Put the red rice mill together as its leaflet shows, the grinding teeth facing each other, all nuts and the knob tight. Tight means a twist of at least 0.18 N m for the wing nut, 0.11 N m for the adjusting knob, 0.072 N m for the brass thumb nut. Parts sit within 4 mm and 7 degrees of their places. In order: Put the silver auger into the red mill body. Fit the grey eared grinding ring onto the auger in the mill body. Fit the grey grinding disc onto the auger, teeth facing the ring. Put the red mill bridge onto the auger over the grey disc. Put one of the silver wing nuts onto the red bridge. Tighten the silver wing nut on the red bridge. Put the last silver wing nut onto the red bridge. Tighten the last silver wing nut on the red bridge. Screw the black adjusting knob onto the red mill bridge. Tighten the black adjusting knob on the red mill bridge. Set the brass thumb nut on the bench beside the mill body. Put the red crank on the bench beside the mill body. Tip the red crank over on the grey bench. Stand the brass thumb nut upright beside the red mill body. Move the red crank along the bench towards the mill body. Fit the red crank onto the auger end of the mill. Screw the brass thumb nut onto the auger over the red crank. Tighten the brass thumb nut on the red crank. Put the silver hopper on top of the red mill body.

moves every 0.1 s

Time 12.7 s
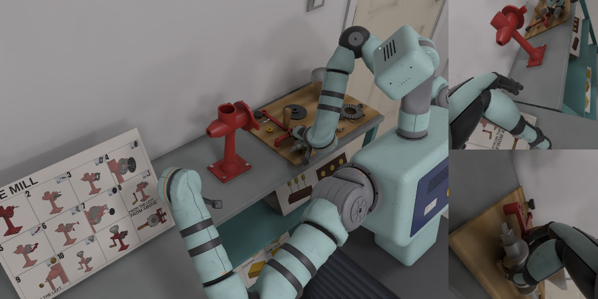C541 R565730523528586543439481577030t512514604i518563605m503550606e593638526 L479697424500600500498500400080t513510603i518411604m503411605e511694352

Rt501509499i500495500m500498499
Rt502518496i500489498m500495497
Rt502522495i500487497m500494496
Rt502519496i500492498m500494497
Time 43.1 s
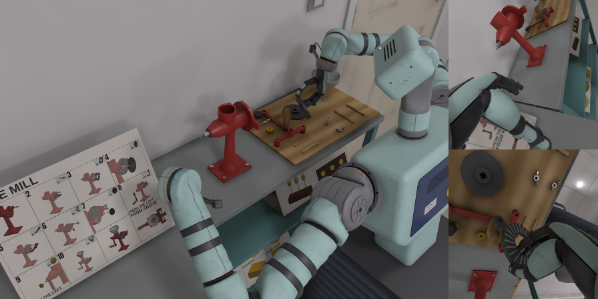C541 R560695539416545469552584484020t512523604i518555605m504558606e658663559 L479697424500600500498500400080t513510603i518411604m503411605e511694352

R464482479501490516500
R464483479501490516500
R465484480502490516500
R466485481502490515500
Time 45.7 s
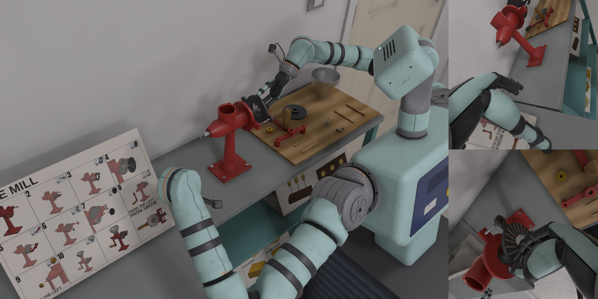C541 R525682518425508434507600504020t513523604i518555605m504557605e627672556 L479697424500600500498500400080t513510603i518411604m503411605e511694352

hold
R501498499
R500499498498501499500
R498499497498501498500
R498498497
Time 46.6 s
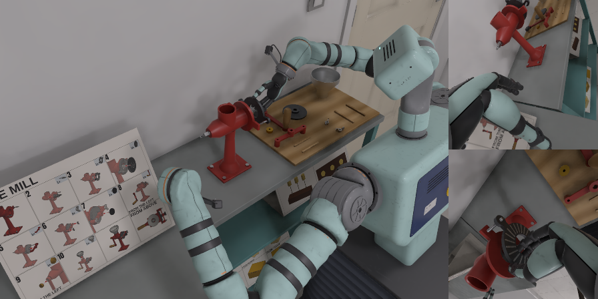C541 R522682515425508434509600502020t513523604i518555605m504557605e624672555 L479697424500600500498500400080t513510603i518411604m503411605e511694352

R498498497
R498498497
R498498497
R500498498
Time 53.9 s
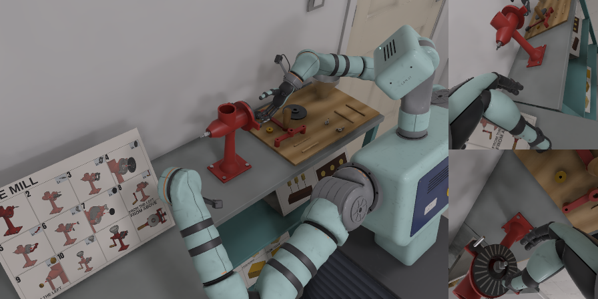C541 R528690520422500438500600500058t513504604i518576606m504572605e634681556 L479697424500600500498500400080t513510603i518411604m503411605e511694352

Rt500489500i496511500m500468477
R501498500t500487499i495512498m501468465
Ri497507498m502480466
Rm502492478
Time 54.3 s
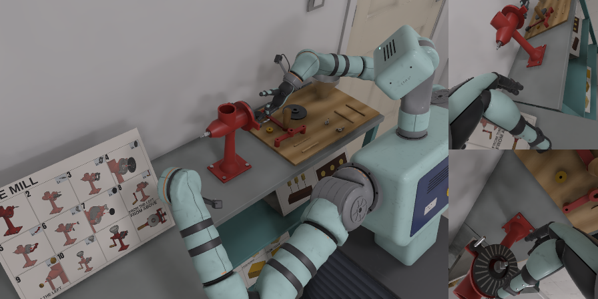C541 R527690520422500438500600500059t512491604i513588604m505539573e634681556 L479697424500600500498500400080t513510603i518411604m503411605e511694352

hold
Ri500501500m500500496
hold
Rm500500499
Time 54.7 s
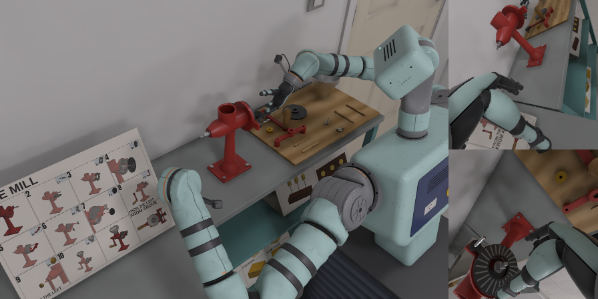C541 R527690520422500438500600500061t512490603i513590604m505537562e634681556 L479697424500600500498500400080t513510603i518411604m503411605e511694352

R503499501501500499500t500503501i499491501
R506498504503500496500t501508501i500488497
R510498508506500492500t500511497i500489495
R513499513509500488500t500512492i500490488
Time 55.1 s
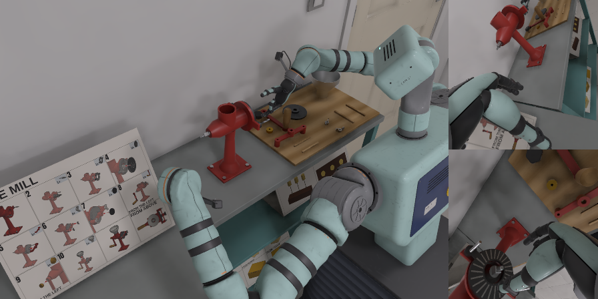C541 R530691523422511438508599507045t513499604i513576601m505537562e634677557 L479697424500600500498500400080t513510603i518411604m503411605e511694352

R515500517511500486500t499511487i500489489
R517502521512500485500t500510488i500496494
R517504522512500485500t500504494i500497497
R517505524512500486500t500503497i500498499
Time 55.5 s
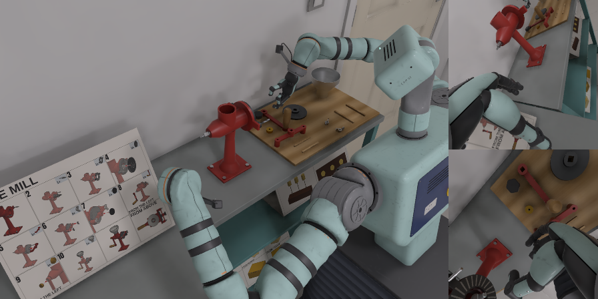C541 R537694532428538442530593524030t513510592i513569592m505537562e635665558 L479697424500600500498500400080t513510603i518411604m503411605e511694352

R518507526512500485500t500501500i500499499
R519509527512500485500t500499500i500499500
R519510526512500485500t500499500i500499499
R519511527512500485500t500504500i501494499m500500499
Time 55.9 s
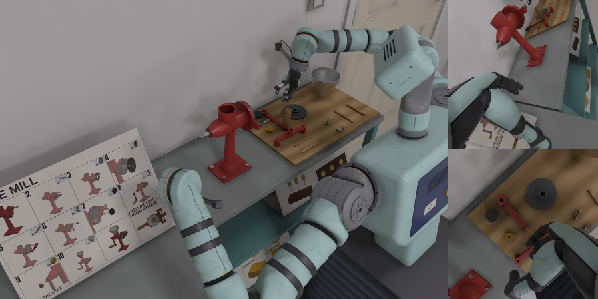C541 R545699544439562451549578539030t513509591i513567591m505537562e635656557 L479697424500600500498500400080t513510603i518411604m503411605e511694352

R520512528512500485500t500509499i501491498m500500497
R520514527512500485500t500502499i500501500m500500501
R520515526512500486500m500500501
R519516525513500486500
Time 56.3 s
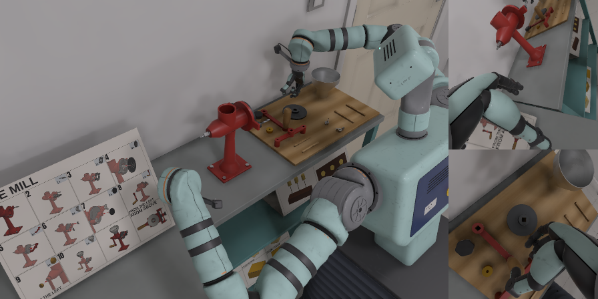C541 R554706557455581464564558550025t513513591i513565591m505536562e633651556 L479697424500600500498500400080t513510603i518411604m503411605e511694352

R518516524513500485500
R517517522512500485500
R516518520512500485500
R515518517512500485500
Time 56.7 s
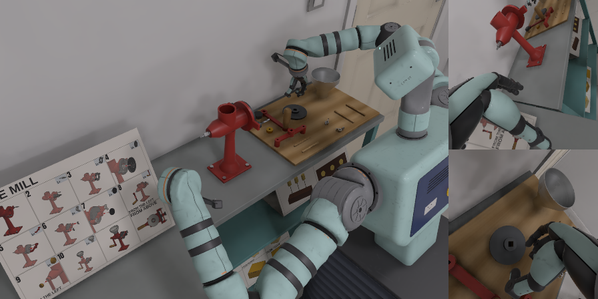C541 R562715567475595479574533559027t513512590i513567591m505537562e628649554 L479697424500600500498500400080t513510603i518411604m503411605e511694352

R512518513512499485500
R509518510513499485500
R507517506512500486500
R504513503509500490500
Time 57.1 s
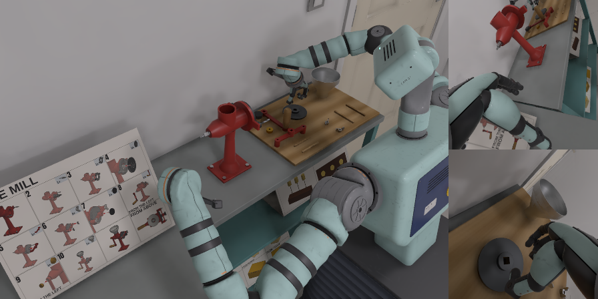C541 R566723572496600496578506562027t513512590i513567591m505537562e619650551 L479697424500600500498500400080t513510603i518411604m503411605e511694352

R502508501506499494500
R501503500503499497500
R501500499501500499500
hold
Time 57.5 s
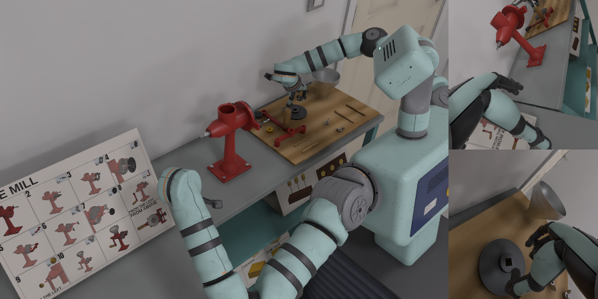C541 R566725572500600500578500563027t513512590i513567591m505537562e615651549 L479697424500600500498500400080t513510603i518411604m503411605e511694352

hold
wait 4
R501506500
R501513500
R501515500501500500500
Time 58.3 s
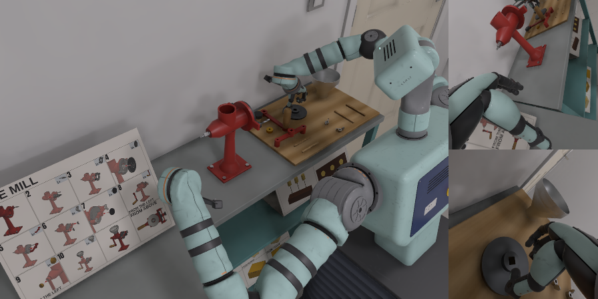C541 R566728572500600500578500562027t513512590i513567591m505537562e614653549 L479697424500600500498500400080t513510603i518411604m503411605e511694352

R502515499
R502512499
R502508499
hold
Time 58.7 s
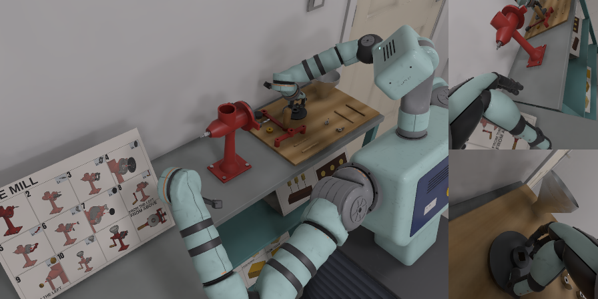C541 R566733572500600500578500563027t513512590i513567591m505537562e614657549 L479697424500600500498500400080t513510603i518411604m503411605e511694352

R501499500
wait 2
Rt500502500i500498500
Rt501504500i501495500
hold
Rt501504500i501495500
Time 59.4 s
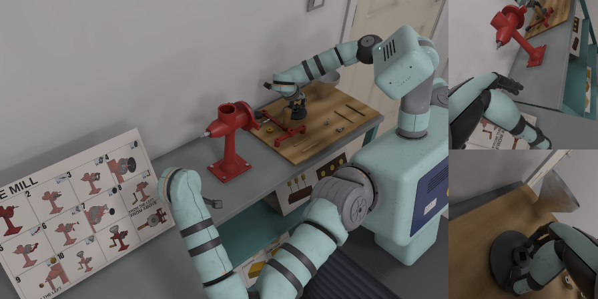C541 R566734572500600500578500563022t513515590i514563591m505537562e614657549 L479697424500600500498500400080t513510603i518411604m503411605e511694352

Ri500496500
Ri500496500
Rt499496500i500496500
Rt499499500i500499500
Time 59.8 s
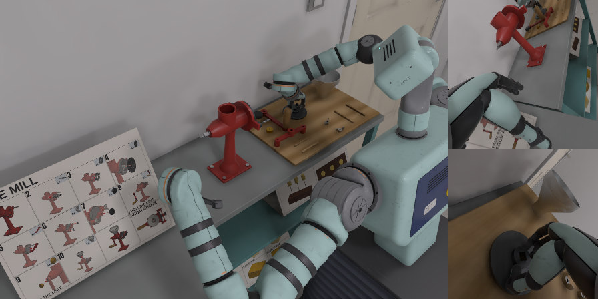C541 R566734572500600501578500563020t513515591i514559591m505537562e614657549 L479697424500600500498500400080t513510603i518411604m503411605e511694352

R501500499t500504499i501495498m500500498
Rt501511498i502491497m500500497
Rt501511497i502490496
R501499500t501511497i501489496m500500497
R501500500t501511497i501488496m500500497
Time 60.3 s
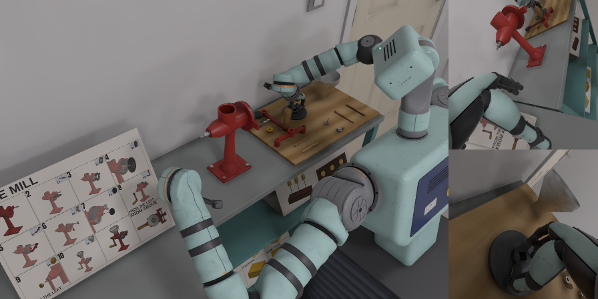C541 R566734572500600501578500563016t513518590i514558591m505537559e613657549 L479697424500600500498500400080t513510603i518411604m503411605e511694352

Rt501507498i501492497
R501501500t502508498i502490497m500500497
Rt502509497i502489496
Rt502510497i502488496m500500498
